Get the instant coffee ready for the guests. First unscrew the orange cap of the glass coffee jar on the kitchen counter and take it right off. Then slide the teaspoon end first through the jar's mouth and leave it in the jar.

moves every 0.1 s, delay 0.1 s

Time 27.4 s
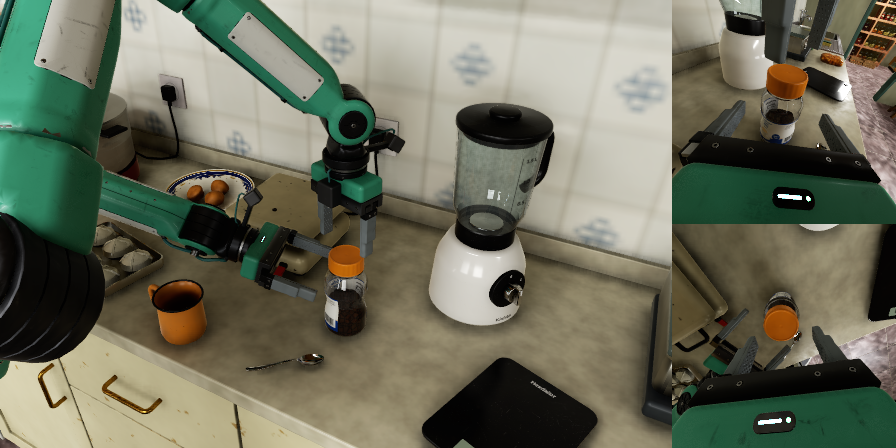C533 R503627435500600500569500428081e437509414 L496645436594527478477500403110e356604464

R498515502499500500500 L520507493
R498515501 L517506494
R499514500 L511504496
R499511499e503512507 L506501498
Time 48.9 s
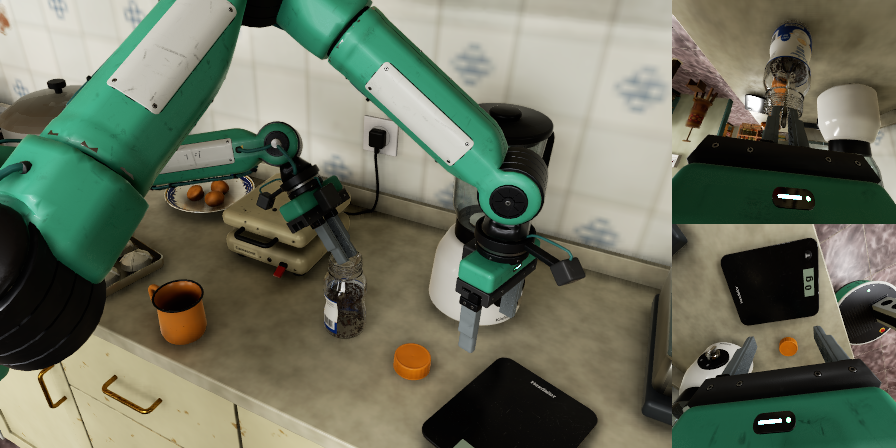C533 R551629388501600500428501431085e478520410 L505635434551577461560501580013e385602446

L498498500
L497496500
L496492501
L495488502
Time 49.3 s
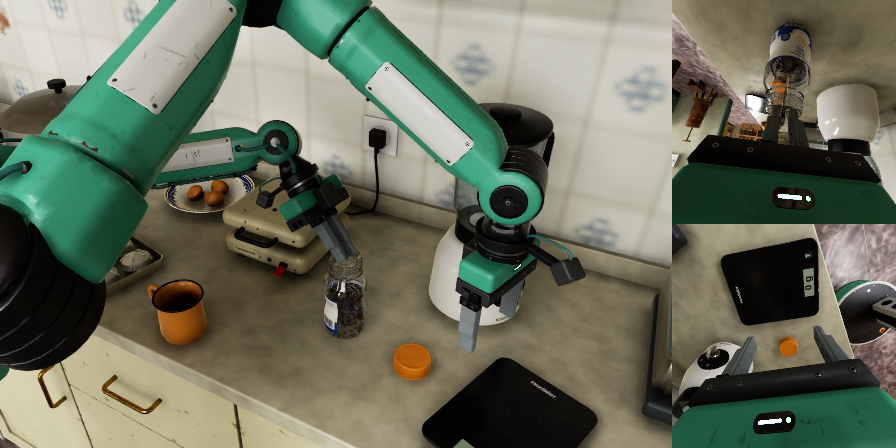C533 R551629388501600500428501431085e478520410 L505634434551577461560501580013e384602447

L494481502
L492474503
L489469505e496490508
L488464507e496489508
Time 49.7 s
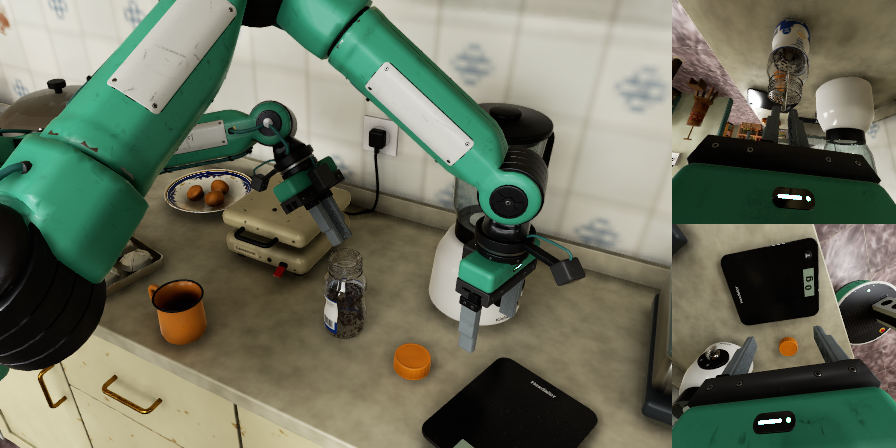C533 R551629388501600500428501431085e478520410 L503625436551577461560501580013e383599450

L488463508
L489466506
L491474504500500500540
L494481503500500499540
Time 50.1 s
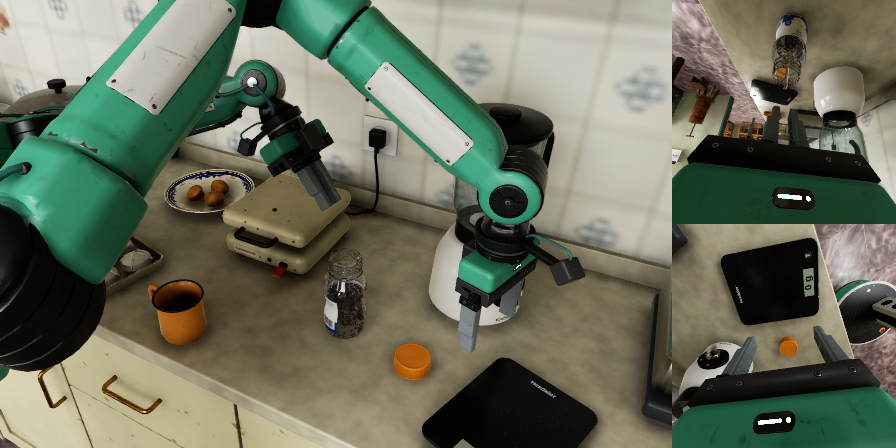C533 R551629388501600500428501431085e477520410 L498611440551577461560500580014e380593454

L496489501500500499540
L497495500500500500540
L498498500500500500540
L498499499500500500526
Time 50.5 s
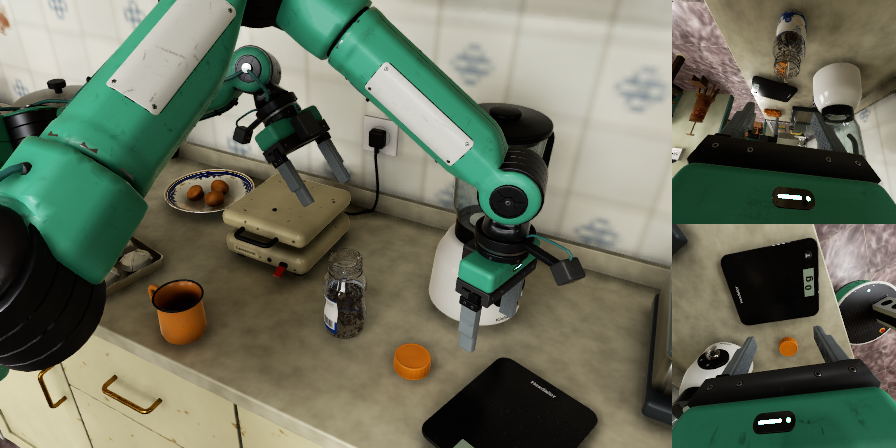C533 R551629388501600500428501431085e477520410 L497607440551576461560500580095e379591455

hold
hold
hold
hold
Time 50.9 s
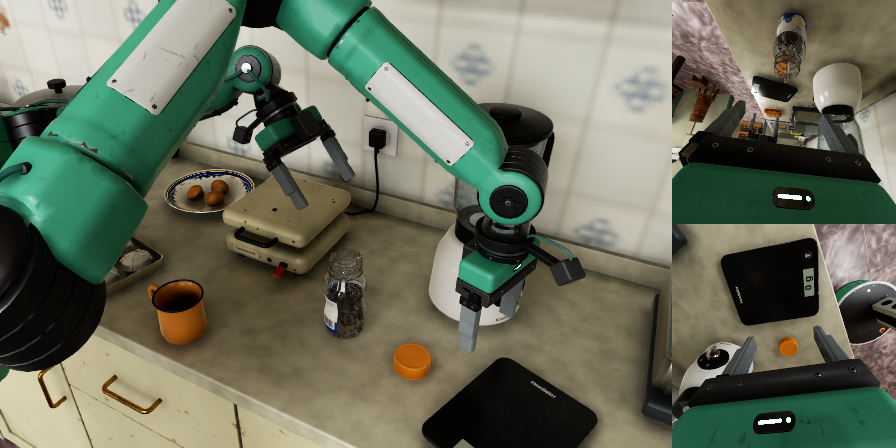C533 R551629388501600500428501431085e477520410 L497607440551576461560500580110e379591455

hold
hold
hold
hold
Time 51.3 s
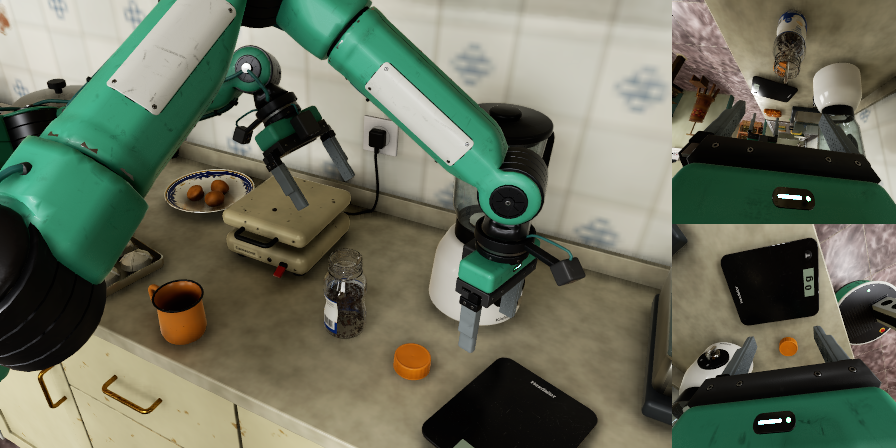C533 R551629388501600500428501431085e477520410 L497607440551576461560500580110e379591455

hold
hold
hold
hold
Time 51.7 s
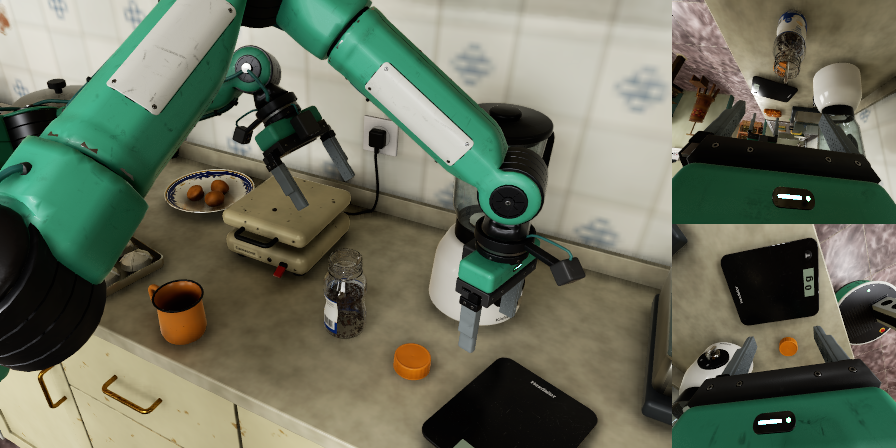C533 R551629388501600500428501431085e477520410 L497607440551576461560500580110e379591455

hold
hold
hold
hold
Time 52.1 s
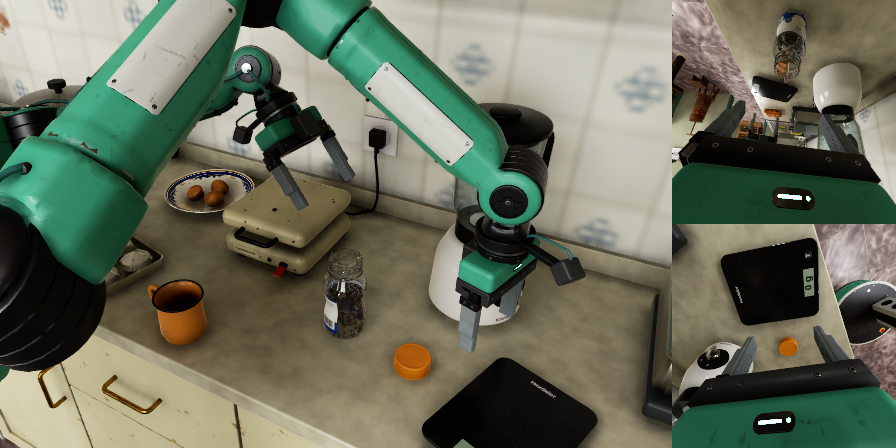C533 R551629388501600500428501431085e477520410 L497607440551576461560500580110e379591455

hold
hold
hold
hold
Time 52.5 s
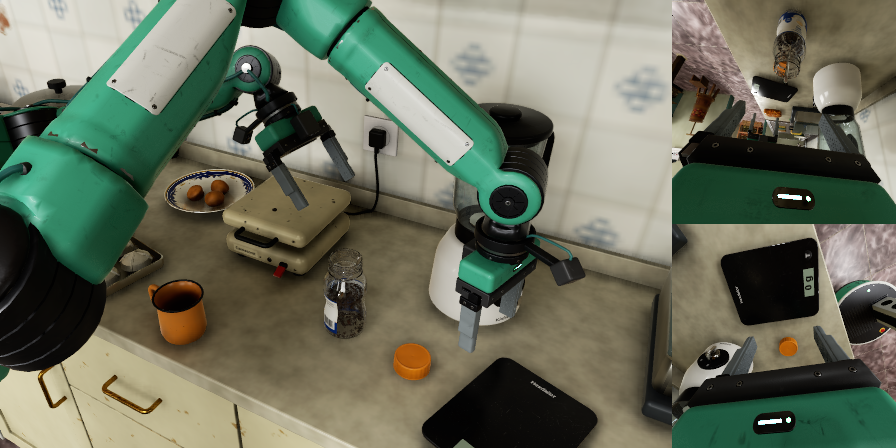C533 R551629388501600500428501431085e477520410 L497607440551576461560500580110e379591455

hold
hold
hold
hold
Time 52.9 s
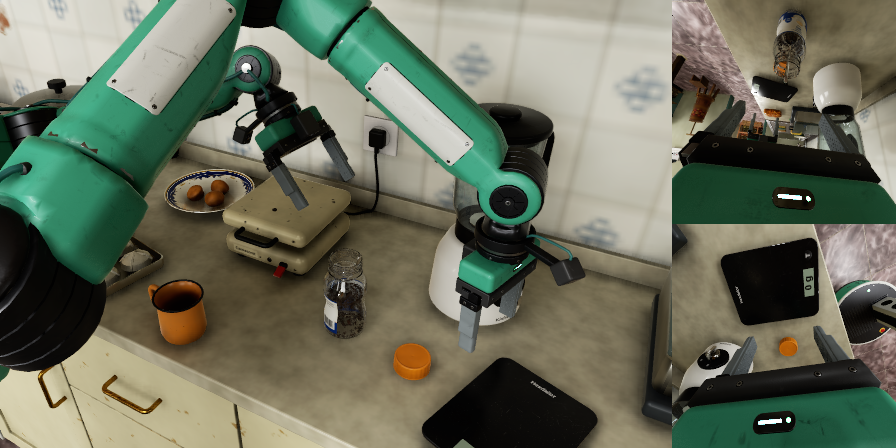C533 R551629388501600500428501431085e477520410 L497607440551576461560500580110e379591455

hold
hold
hold
hold
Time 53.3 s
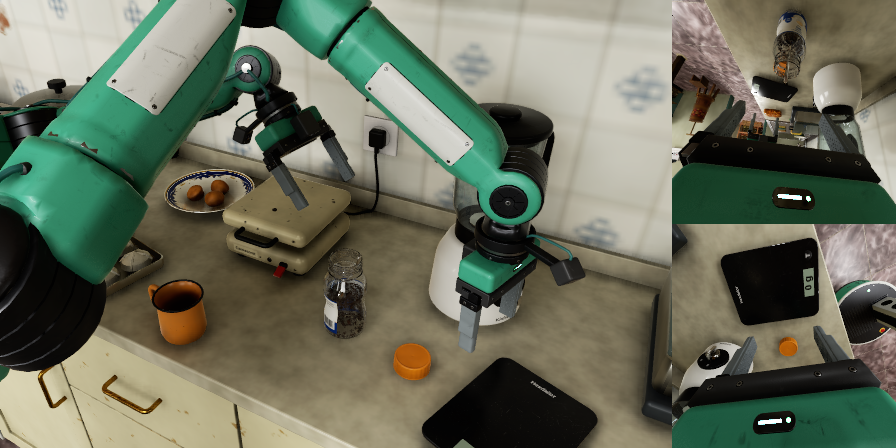C533 R551629388501600500428501431085e477520410 L497607440551576461560500580110e379591455

hold
hold
hold
hold
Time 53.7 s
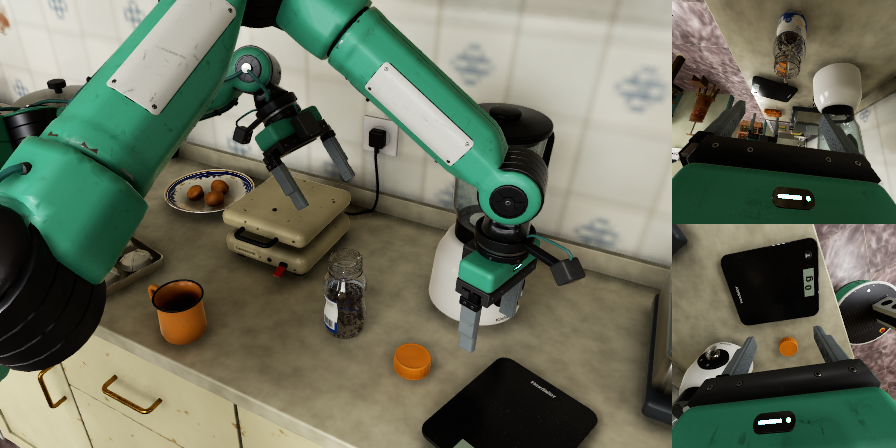C533 R551629388501600500428501431085e477520410 L497607440551576461560500580110e379591455

hold
hold
hold
hold
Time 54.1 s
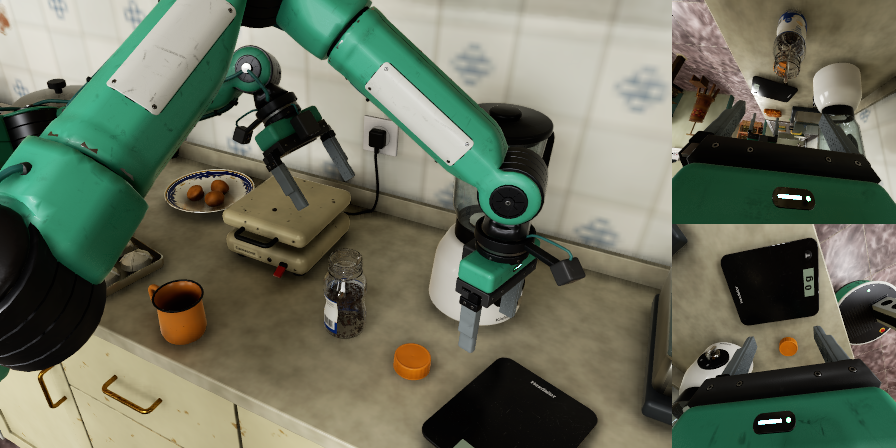C533 R551629388501600500428501431085e477520410 L497607440551576461560500580110e379591455

hold
hold
hold
hold
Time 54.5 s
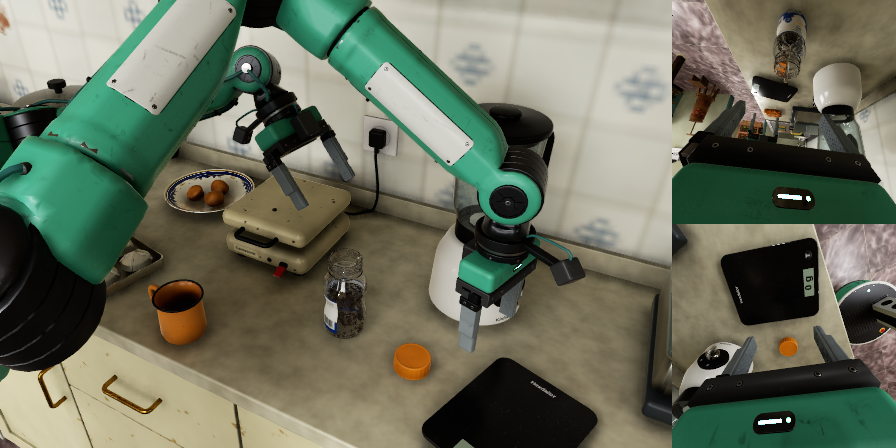C533 R551629388501600500428501431085e477520410 L497607440551576461560500580110e379591455

hold
hold
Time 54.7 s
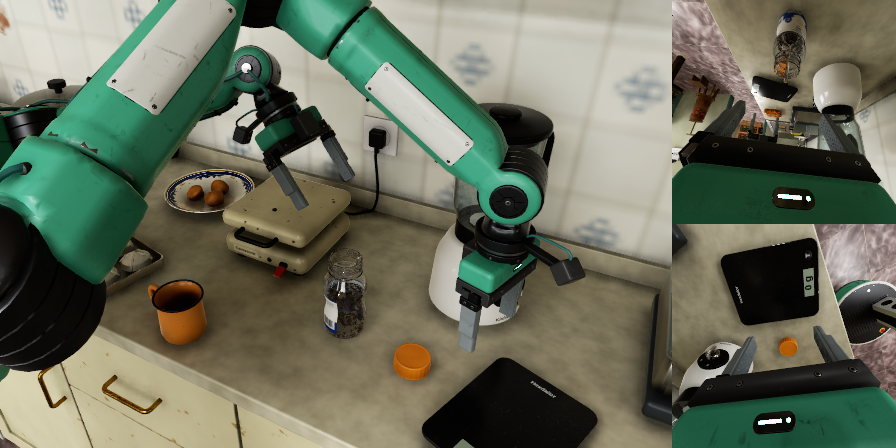C533 R551629388501600500428501431085e477520410 L497607440551576461560500580110e379591455

hold
hold
hold
hold
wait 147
done
